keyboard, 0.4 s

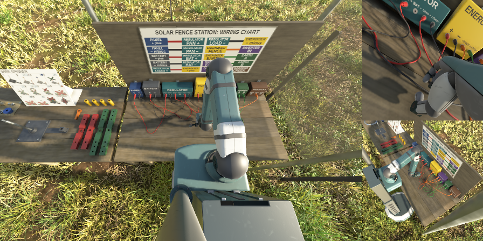R 123 891 424, -14 99 2, 11 0 99, 16, tips 17 25 107, 17 69 108, 6 44 74. Base. Head 0 64. Camera 896, 0 90 44, 100 0 0

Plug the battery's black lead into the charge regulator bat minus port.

> f5
